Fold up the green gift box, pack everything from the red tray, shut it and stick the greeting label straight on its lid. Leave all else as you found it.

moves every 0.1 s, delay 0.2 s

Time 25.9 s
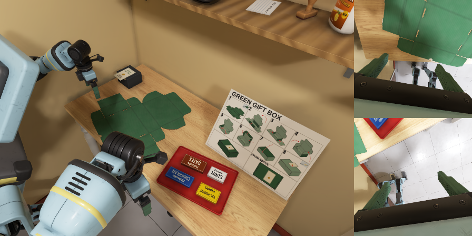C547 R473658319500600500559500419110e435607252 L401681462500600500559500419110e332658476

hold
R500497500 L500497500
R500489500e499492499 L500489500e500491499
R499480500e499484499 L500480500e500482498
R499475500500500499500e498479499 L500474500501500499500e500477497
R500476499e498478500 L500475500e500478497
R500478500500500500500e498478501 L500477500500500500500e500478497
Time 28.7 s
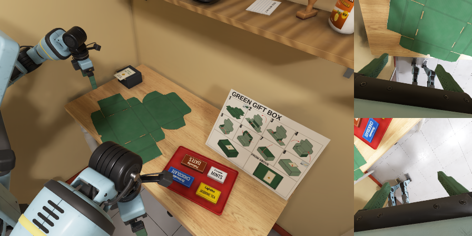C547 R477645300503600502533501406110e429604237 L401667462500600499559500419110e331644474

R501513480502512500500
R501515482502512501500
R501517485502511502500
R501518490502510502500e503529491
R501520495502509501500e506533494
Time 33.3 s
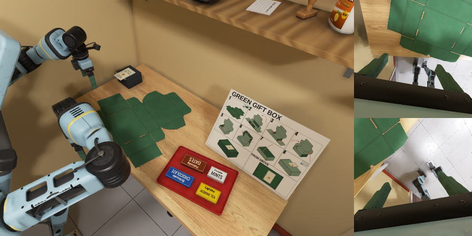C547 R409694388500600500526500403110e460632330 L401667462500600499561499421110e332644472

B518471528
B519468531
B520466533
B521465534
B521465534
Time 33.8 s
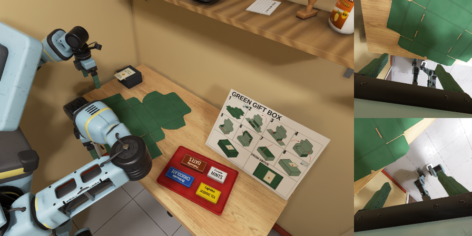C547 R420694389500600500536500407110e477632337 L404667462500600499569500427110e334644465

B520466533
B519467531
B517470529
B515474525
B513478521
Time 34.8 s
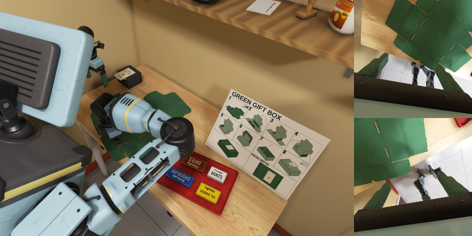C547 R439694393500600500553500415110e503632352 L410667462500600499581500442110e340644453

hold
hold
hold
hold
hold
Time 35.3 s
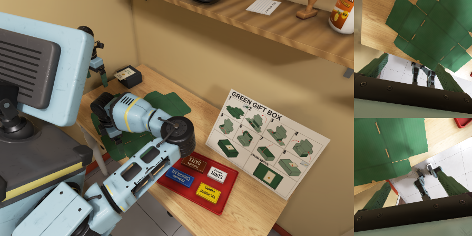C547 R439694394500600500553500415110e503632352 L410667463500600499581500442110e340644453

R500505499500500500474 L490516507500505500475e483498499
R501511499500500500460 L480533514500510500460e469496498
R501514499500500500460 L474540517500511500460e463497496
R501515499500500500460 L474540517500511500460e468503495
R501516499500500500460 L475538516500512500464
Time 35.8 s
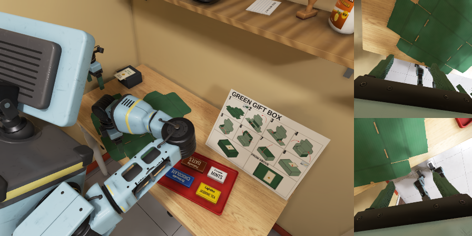C547 R439698393500600500553500415074e504635352 L403678467500600499574500433072e329643452

R501519499500500500460 L475540516500512500460
R501524500500500500463 L476541516500511500470
R501529500500500500469 L478541515501510500472
R500537499 L482543512501508500500
R500540499 L487544509500506500500
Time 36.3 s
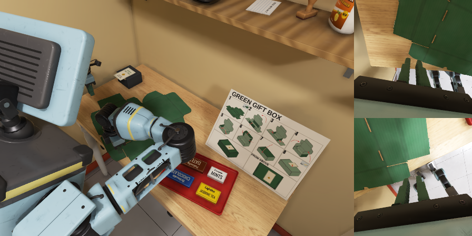C547 R439710393500600500553500415002e504642353 L390700476500600500558500419000e317650449

R501526500 L493544505e495511497
R501509500e499502501 L497540503500501500500
L499525501
hold
R500499500 L500500500
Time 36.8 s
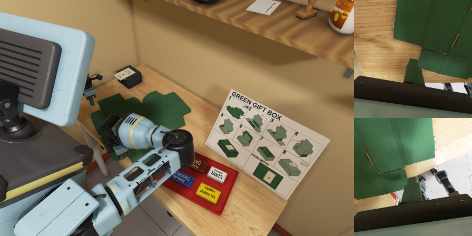C547 R439721393500600500553500415000e503648353 L386721479500600499553500415000e315656448

hold
R500502500 L500502500
R500511499 L500511500
R500520498 L501520501
R500520499 L501520501
R500516500 L501516501
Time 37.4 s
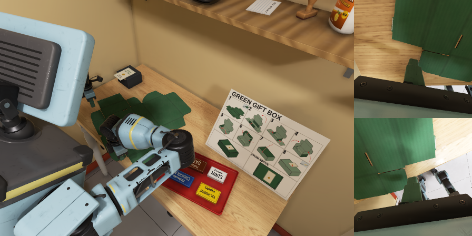C547 R439724392500600500553500415000e503650353 L386724479500600499554500416000e316658448

R500509500 L500508500
L499504500
L499504500500500500500
hold
R500504500 L500504499
R498503503 L502503496
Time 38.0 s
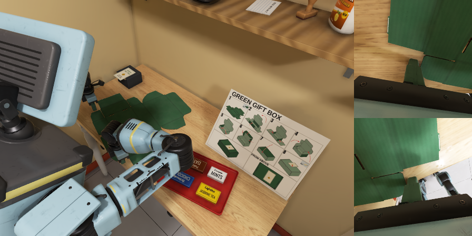C547 R439728392500600500553500415000e503653353 L386729479500600500553500415000e316660448

R497502506 L504502493
R495501508 L505502491
R495501508 L505501493
R497500505 L503500495
R498498503 L503498496
R497492504499500499500 L503493496502500501500
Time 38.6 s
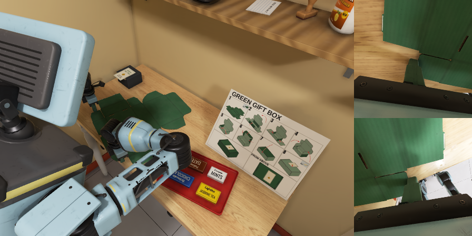C547 R438728394501600499553499415000e501653355 L387729477500600501554501416000e317660448

R497486505496500498500 L504486495504500503500
R496482507495499497500e488486512 L505483493505501503500
R495481508494499496500 L506482491506501504500
R493482510495500496500 L507484490505500504500
R493486510497500498500 L507488490503500502500
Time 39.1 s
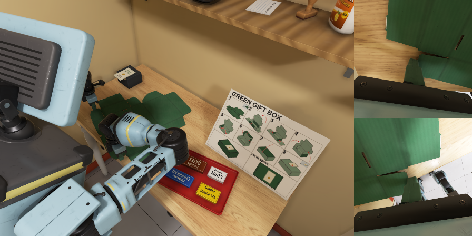C547 R438723395505599491553489416000e496648360 L388723476495599509553511416000e318657448

R497499504502500501500 L503500496498501498500
R502512497508500505500 L499513503492501495500
R505518493511500507500 L496519508489500493500
R506517492511500507500 L495518508489500493500
R504515495 L496516505
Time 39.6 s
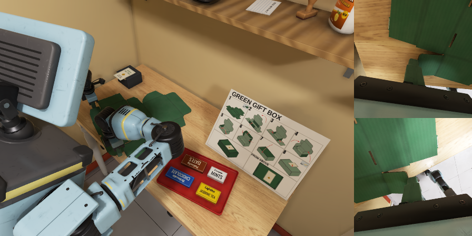C547 R437722395505600492553491416000e499649358 L388722476495600508553509416000e317658448

R500513498502500502500 L499513501498500499500
R497506503 L503507496
R496499506 L504498495e501496501
R496490506e495491506 L504489494
R495482508 L505483492
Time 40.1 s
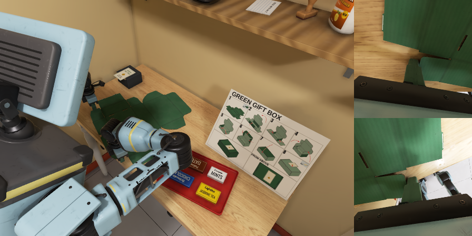C547 R438728394500600500553500415000e501652355 L388728476500600500553500415000e317660448

R493478511 L507480488
R490478515 L509479485
R488482519 L512483481
R486488523 L515488478
R484496526 L517496475
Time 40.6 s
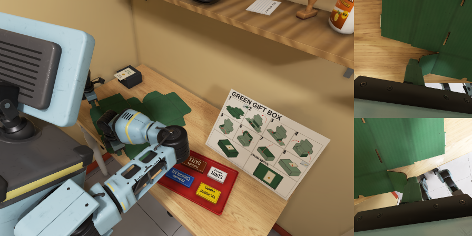C547 R435718399500600500553500415000e497646359 L391718471499600500553501415000e317656449

R483502526 L517503475
R484508524 L516509476e510503502
R486513521 L514513478
R490516516 L511516483
R492519512 L507519488
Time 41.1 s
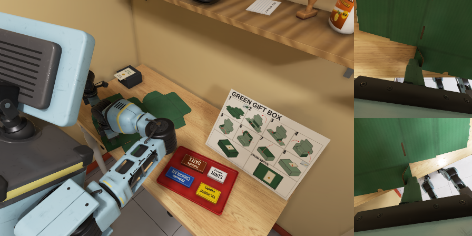C547 R427718412500600500553500415000e486649367 L399718458500600500553500415000e323658450

R495519508e491508504 L505518493
R497517504 L503517496
R499511502 L501512499
R501507500 L501507499
R507505494 L507506494
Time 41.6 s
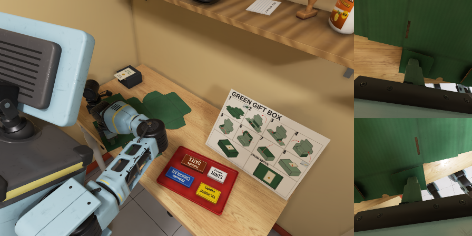C547 R423727417500600500553500415000e481653369 L402727453500600500553500415000e325662449

R513505489 L512506488
R512505490 L511506490
L505506495
hold
hold
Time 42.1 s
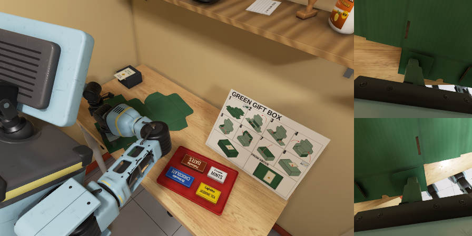C547 R427727414499600501553501415000e485653367 L406727451500600500554501416000e328663450

R501505498 L500506498
R499505497 L498506497 B502499500
R496505495 L495506495 B505498500
R494505493 L493506493 B508498500
R492505492 L491506491 B511497500
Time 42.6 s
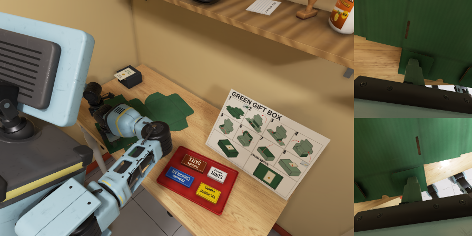C547 R427727414500600501553501415000e486653368 L406727451500600501554500416000e328663450

R490505491 L489506490 B512496500
R490505490 L488506490 B513495500
R489505490 L488506490 B514495500
R489505490e494500503 L488506489 B514496500
R490505490e494499503 L489506490 B513496500
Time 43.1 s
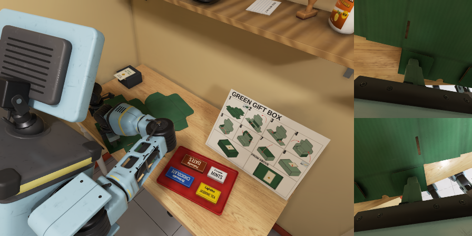C547 R427727414499600501553501415000e490654373 L406727451500600501554500416000e329663453

R491505491 L490506491 B512496500
R493505493 L492506492 B510497500
R495505494 L494506494 B508497500
R497505496 L496506496 B505498500
L499506497
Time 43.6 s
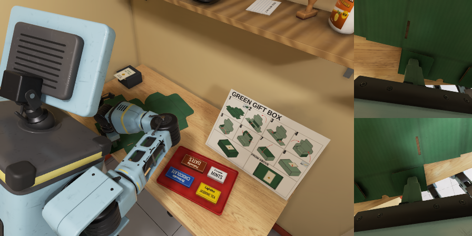C547 R427727414499600501553501415000e493653378 L406727451500600500554500416000e329662456

L500506498
hold
hold
R506482494500500500500 L499478507500500500500
R512464487 L500458512
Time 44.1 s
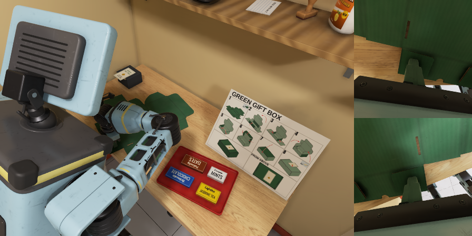C547 R427727414499600501553501415000e493654378 L406727451500600500554500416000e329662456

R520459481 L512454514
R528468476499500499500e529477482 L526467510499501500500
R535478475e534481476 L541483504
R539486475e536488471 L550498498
R542495475e536495467 L551508494
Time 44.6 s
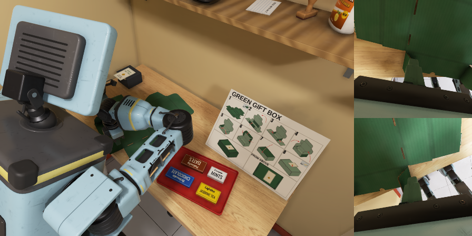C547 R439710404500600501553501415000e507643370 L416709456500600500553500415000e338657459

R543502476e535498464 L547515494
R543507477e532501462 L530528496
R543508478e529503460 L513537498
R541510480e526503460 L503526500
R539516482 L500510500
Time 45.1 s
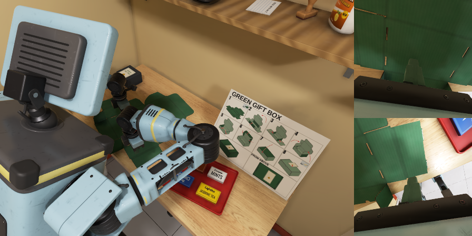C547 R462711391500600501553501415000e525642349 L435720453500600500553500415000e358663459

R531524489
R521530496
R511522500
hold
hold
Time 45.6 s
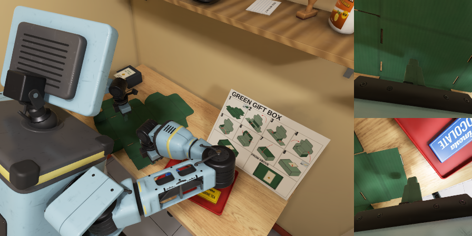C547 R476722386500600500553500415000e532648336 L435723453500600500553500415000e358664459

hold
R500511502500499500500 L499510499500499500500
R500520505 L498519499e499505498
R498518505 L498519499
R497509505 L500513500
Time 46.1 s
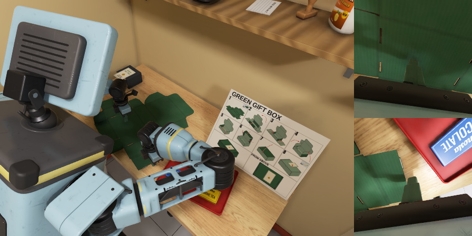C547 R476727387500600500554500416000e531650337 L435727453500600500554500416000e357666459

R496503505 L501509498
R496501507 L501509497
R497499506
R498495505500500500500
R498488505497500498500
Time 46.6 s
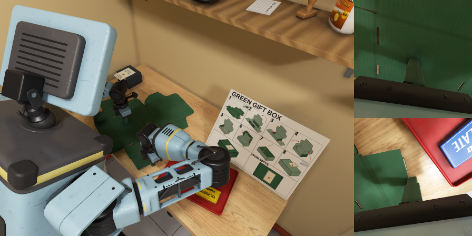C547 R475728389500600499554499416000e530652340 L435728453500600501554501416000e358666458

R497483507493500496500
R496481509491500494500e486485526
R495481511490500493500e483484529
R494482512490500493500e480486530
R493485513490499493500
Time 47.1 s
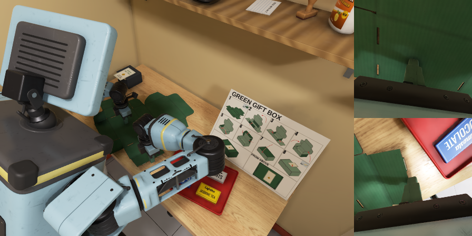C547 R474720390510598484553481417000e525646351 L435728453500600501554501416000e358666458

R492487515491499493500
R492490514493500494500
R498500506501500500500
R504511497510500506500
R507518492515500509500 L501509498
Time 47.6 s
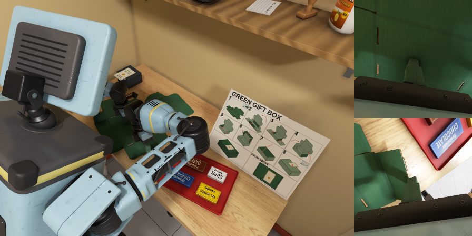C547 R471714394519593469550464421000e516642361 L435728453500600501554501416000e358666458

R507519492515500510500 L500509499
R507518492514500510500 L500506499
R509515492513500508500 L500500501
R515506497510500506500 L498488510
R519497501507500505500e513497472 L497477518
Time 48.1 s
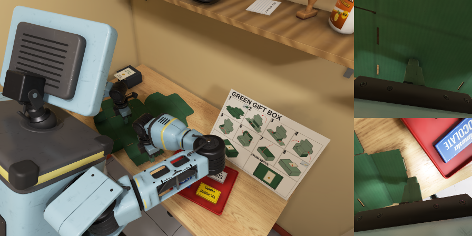C547 R475723389504600494554492416000e529648343 L435728453500600500554500416000e357666459

R514495502e507494484 L498481514
hold
R500501500500500500500
hold
R502500502 L500500504
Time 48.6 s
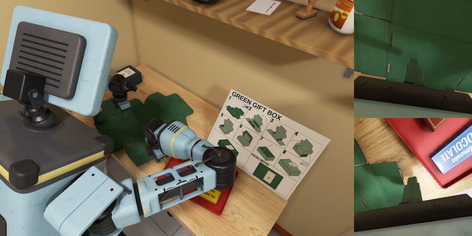C547 R481722389500600500554500416000e532647336 L434721458500600500554500416000e356663459

R513497512 L500501522
R525494523 L499501541
R530492529 L499501551
R527493530 L499501552e510493501
R514498533 L499501551
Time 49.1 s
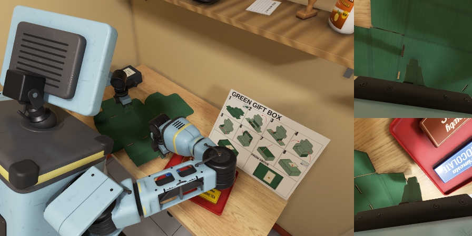C547 R489720397500600500554500416000e532646336 L434722473500600500554500416000e357662460

R499503537e485501530 L499501551
R488507536e482503533 L498502550
R482508533e481506531 L499502547
R486506521e486506521 L500501530
L501500511
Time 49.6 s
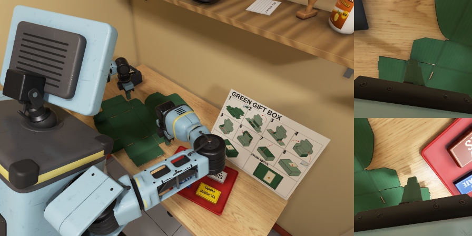C547 R489722416500600500554500416000e525647350 L433723500500600499554499416000e368660459

R500500500
hold
R500501500
R500509499 L501508501
R500518498 L503518501
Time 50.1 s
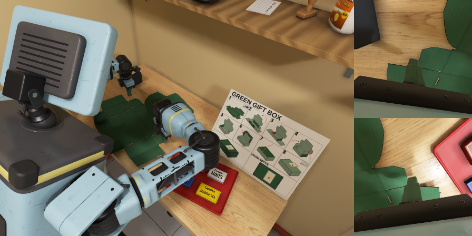C547 R488722418500600500554500416000e523648352 L434723503500600500554500416000e371659458

R499518500 L504518498
R498511504 L504511495
R496504506 L504504495
R495501505 L504501495
R497500504 L503501495
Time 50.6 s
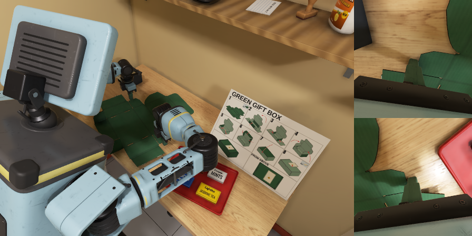C547 R487729419500600500554500416000e522652354 L435729502500600500554500416000e373662457

R499498503 L503499496
R498493503499500499500 L503494496501501501500
R497487504497500498500 L504487495503501502500
R496482506495500497500 L505483494505500503500
R495481508494500496500e486486518 L506482492506500504500
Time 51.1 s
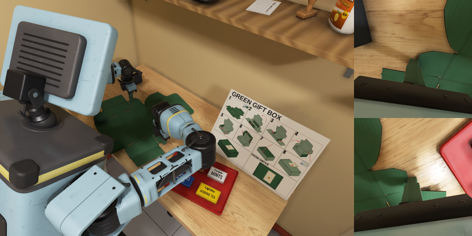C547 R486726419502600496553495416000e520650356 L435726501498600504554505416000e372661458

R494482509494500496500 L507484490506500504500
R493485510495500497500 L508486489504501503500
R496496505501500500500 L505497494499501500500
R501509498507499504500 L500511502493501496500
R505518492510499507500 L496519507489500493500
